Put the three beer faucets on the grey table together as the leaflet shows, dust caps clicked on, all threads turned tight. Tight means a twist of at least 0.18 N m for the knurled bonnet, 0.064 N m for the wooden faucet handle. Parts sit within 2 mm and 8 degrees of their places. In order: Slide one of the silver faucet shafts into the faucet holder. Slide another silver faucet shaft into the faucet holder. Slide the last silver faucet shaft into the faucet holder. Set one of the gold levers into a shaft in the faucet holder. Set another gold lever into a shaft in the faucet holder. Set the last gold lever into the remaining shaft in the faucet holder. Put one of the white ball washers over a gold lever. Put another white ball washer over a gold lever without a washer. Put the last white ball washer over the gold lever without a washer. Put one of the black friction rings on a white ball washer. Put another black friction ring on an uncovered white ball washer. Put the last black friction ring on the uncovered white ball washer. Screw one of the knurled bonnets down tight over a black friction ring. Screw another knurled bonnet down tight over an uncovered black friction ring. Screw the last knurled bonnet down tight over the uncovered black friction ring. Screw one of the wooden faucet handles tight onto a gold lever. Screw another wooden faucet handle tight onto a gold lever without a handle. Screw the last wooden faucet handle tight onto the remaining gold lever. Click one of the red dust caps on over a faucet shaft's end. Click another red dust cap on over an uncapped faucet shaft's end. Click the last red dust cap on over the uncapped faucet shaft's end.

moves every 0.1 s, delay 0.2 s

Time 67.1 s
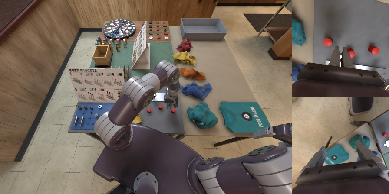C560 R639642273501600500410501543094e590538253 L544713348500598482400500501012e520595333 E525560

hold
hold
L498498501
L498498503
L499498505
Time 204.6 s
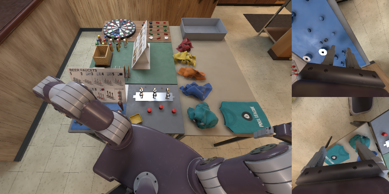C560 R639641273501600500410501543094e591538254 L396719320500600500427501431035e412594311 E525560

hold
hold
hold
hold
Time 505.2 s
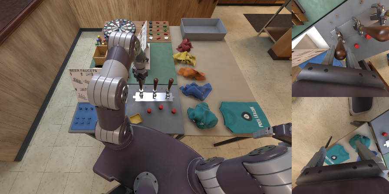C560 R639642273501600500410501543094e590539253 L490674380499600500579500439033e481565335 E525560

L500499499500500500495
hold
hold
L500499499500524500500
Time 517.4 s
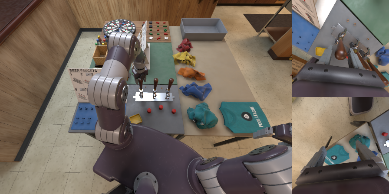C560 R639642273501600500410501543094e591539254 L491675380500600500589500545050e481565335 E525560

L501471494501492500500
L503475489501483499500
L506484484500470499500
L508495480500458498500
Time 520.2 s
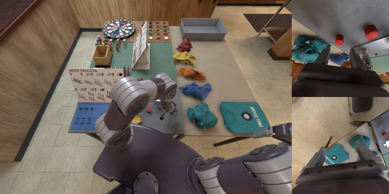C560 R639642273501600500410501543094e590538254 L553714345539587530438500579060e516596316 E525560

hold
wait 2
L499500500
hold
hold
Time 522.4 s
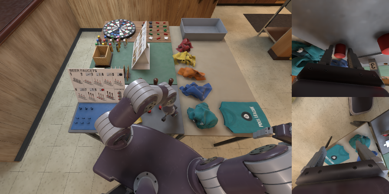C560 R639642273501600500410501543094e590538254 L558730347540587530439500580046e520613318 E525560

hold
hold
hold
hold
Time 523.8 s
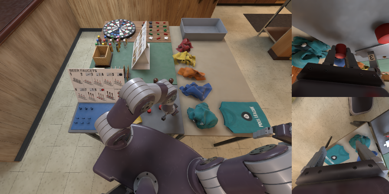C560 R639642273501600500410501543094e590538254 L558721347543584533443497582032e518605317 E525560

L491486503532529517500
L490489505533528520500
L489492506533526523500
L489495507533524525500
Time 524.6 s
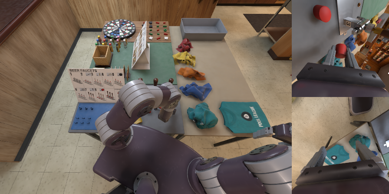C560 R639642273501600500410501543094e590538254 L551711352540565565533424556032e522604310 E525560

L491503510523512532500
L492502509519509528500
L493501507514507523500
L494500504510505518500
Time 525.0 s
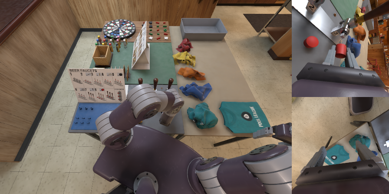C560 R639642273501600500410501543094e590538254 L547712357528554580577438514032e526612308 E525560

L495500502506503512500
L497500501504501506500
L499499501
hold
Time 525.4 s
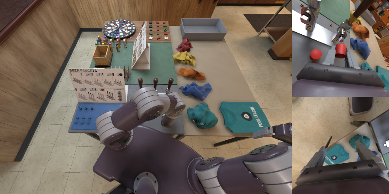C560 R639642273501600500410501543094e590538254 L545712359521547585592461499032e529616307 E525560

hold
hold
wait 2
L499500509
L499500518
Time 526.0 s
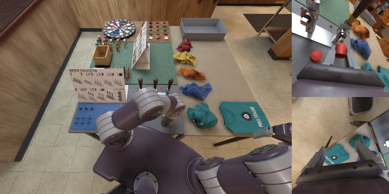C560 R639642273501600500410501543094e590538254 L545712360521546586593462498032e529617307 E525560

L499500518
L499499515500501500500
L499498513
L499498511
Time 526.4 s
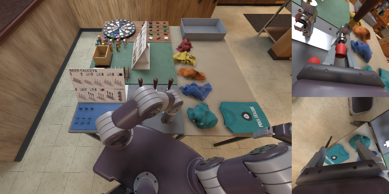C560 R639642273501600500410501543094e590538254 L545713366521546586593463498032e527618311 E525560

L499499510
L499499509
hold
L499500503
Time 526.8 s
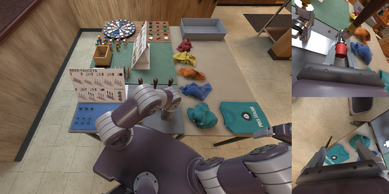C560 R639642273501600500410501543094e590538254 L545712371521546586593463497032e526617316 E525560

hold
hold
L499500500
L499500497
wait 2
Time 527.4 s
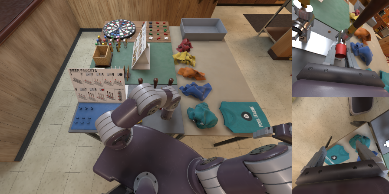C560 R639642273501600500410501543094e590538254 L545712372521547586593463498032e525617316 E525560

L499501497
hold
L499501497500500501516
L499501498
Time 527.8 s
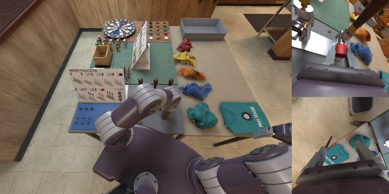C560 R639642273501600500410501543094e591538254 L545712371521546586593462498032e526617316 E525560

L499500500
L499498501
hold
hold
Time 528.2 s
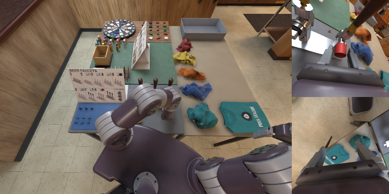C560 R639642273501600500410501543094e590538254 L545713371520547586593463498048e525617316 E525560

hold
hold
L499497487500502499500
L499495475499504498512
L497493473495500490500
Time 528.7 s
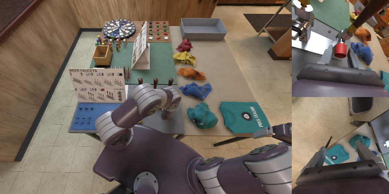C560 R639642273501600500410501543094e590538254 L545713371520547586593463498048e526617316 E525560

L494493477489495480500
L491494482482489471500
Re501500499 L490495487477484466500e484479503
L489496488474480465500
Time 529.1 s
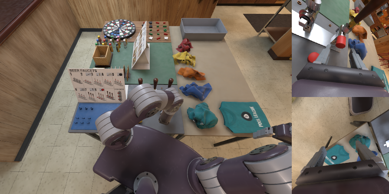C560 R639642273501600500410501543094e590538254 L544710361527550582586449502060e526612311 E525560

L488496489472478466500
L488497490472476468500
L488499491471474470500
L487501492471472473500
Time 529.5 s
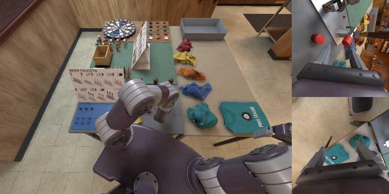C560 R639642273501600500410501543094e590538254 L540708355534563570545424546060e519603313 E525560

L485503494472470475500
L485506496473468477500
L485508497473467479500
L486508499475469482500
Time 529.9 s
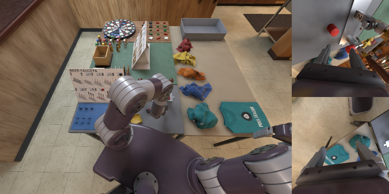C560 R639642273501600500410501543094e591538254 L535709352536574556486445582060e512597318 E525560

L487508499479473487500
L490506499484477490500
L492504499488482493500
L494503499492489496500
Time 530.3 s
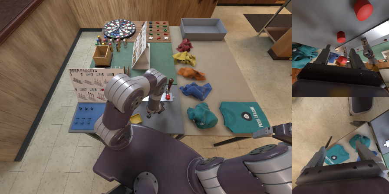C560 R639642273501600500410501543094e591538254 L530713351534583544438485577060e507596322 E525560

L496501499496494498500
L498500500498497499500
hold
hold
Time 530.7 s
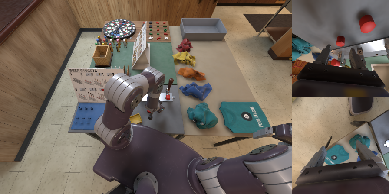C560 R639642273501600500410501543094e590538254 L527714351532586539423499564060e506595324 E525560

hold
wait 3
L502507502
L505515506500500500486
L506520508
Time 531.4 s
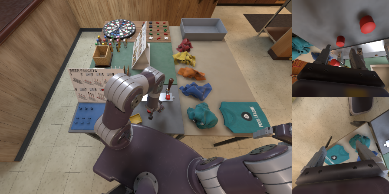C560 R639642273501600500410501543094e590538254 L527715351532587539423500563060e506595324 E525560

L506521508
L505521506
L504517505
L502512504
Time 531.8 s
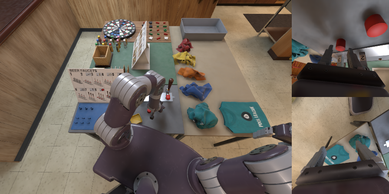C560 R639642273501600500410501543094e590538254 L530723354532587538423500563046e508604326 E525560

L501507502
L500503501
hold
hold
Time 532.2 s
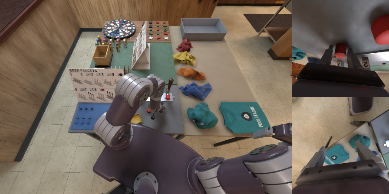C560 R639642273501600500410501543094e590538254 L532729356532587539423500563046e508610327 E525560

L499499499500500500481
hold
hold
hold
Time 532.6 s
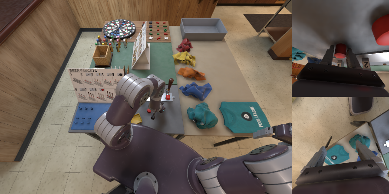C560 R639642273501600500410501543094e590538254 L532730356532587539423500563032e509611327 E525560

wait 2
L499486500502500499500
L498473500504501498500
L497470499507507500500
L494472498512514505500
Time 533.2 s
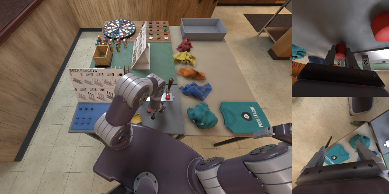C560 R639642273501600500410501543094e590538254 L532726356533586540423499564032e508609327 E525560

L493478498519523511500
L493484498525531517500
L492489498528533522500
L490490498529533524500
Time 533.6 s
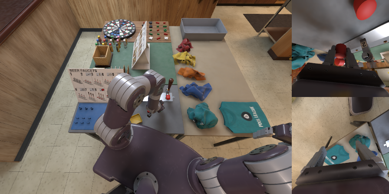C560 R639642273501600500410501543094e591538254 L530715355536580549444476579032e507600324 E525560

L490491498528531526500
L489493499528529528500
L489496501528526530500
L488498503528524532500
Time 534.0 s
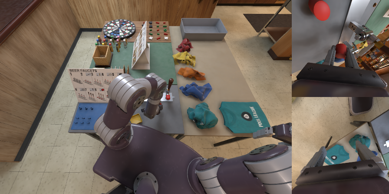C560 R639642273501600500410501543094e591538254 L526711355535570562502433574032e508601321 E525560

L488501505527522534500
L488503507525520535500
L489503507522516533500
L490503506519513530500
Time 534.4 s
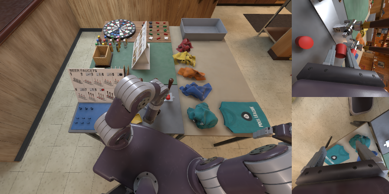C560 R639642273501600500410501543094e590538254 L522711357529558576559426533032e511608318 E525560

L492502504514510525500
L493502502510507519500
L496501502507504512500
L497500501504502507500
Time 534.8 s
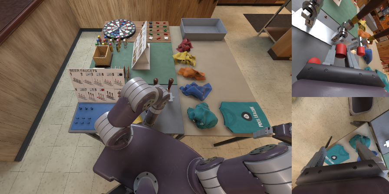C560 R639642273501600500410501543094e590538254 L518712360522549585589454503032e513616317 E525560

hold
hold
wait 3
L499499509
L499499517
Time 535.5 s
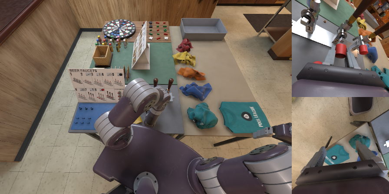C560 R639642273501600500410501543094e590538254 L517713360520546586593462498032e514618316 E525560

L498499518
L498499514
L499498512
L499498510
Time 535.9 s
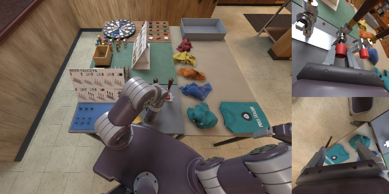C560 R639642273501600500410501543094e590538254 L518713366520546586593462498032e511618321 E525560

L499499509
L499500507
L498499505
L498499502
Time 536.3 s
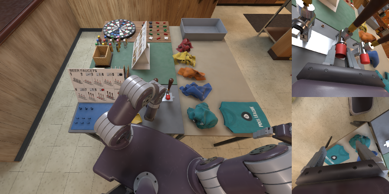C560 R639642273501600500410501543094e590538254 L518712371521546586593462498032e509617324 E525560

L499499502501500500500
hold
hold
L499499504
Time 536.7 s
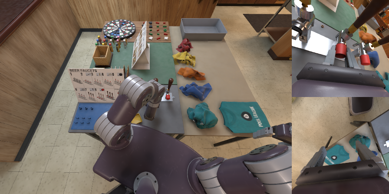C560 R639642273501600500410501543094e590538254 L518713372521546586593462498032e509617325 E525560

L499499506
L499499508
L498499509
hold
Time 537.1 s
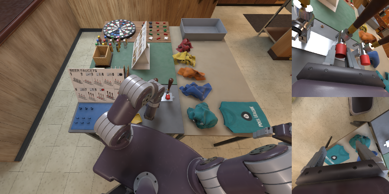C560 R639642273501600500410501543094e590538255 L518713372521547586593462498032e508617326 E525560

L498499508
L498499503
L498499497
L498499496
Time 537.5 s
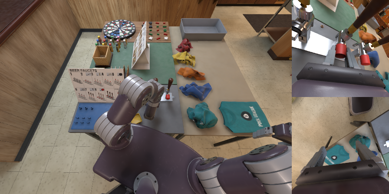C560 R638642274501600500410501543094e590538255 L517712373521547586593462498032e508617327 E525560

hold
hold
hold
L498499498500500500516
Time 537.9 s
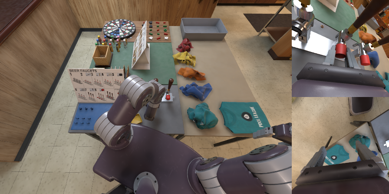C560 R639642273501600500410501543094e590538253 L518712371521546586593462498032e509617324 E525560

L498499499
L498499500501500500500
hold
hold
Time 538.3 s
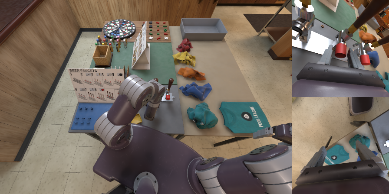C560 R639642273501600500410501543094e590538254 L518712371521547586593462498048e509617325 E525560

L499497488500502500500
L499495477499503499512
L498494474496500493500
Re500500499 L497494474492495485500e500490487
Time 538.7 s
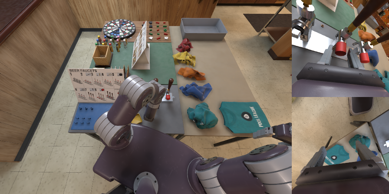C560 R639642273501600500410501543094e590538254 L517712368522547586593463496048e509617323 E525560

L496495479486489476500
L495497485481484469500
L494497487479480466500
L493496487478478467500
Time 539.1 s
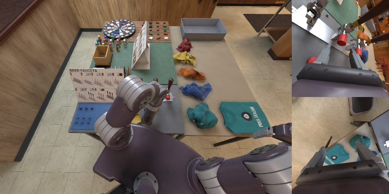C560 R639642273501600500410501543094e590538254 L517709358527553581578439514060e510612319 E525560

L493497487477477469500
L493498487477476470500
L493498488477474472500
L493499489477472473500
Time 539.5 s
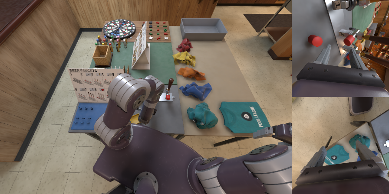C560 R639642273501600500410501543094e591538254 L514708353529565571531424557060e506604320 E525560

L492502490477471474500
L491504490477470476500
L490506491478469478500
L490508492479468480500
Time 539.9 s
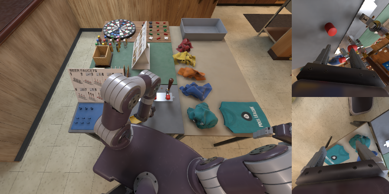C560 R639642273501600500410501543094e591538254 L511709348529575559472448581060e502598322 E525560

L491508494482471484500
L492507495485475487500
L493506496488479490500
L495505496491484492500
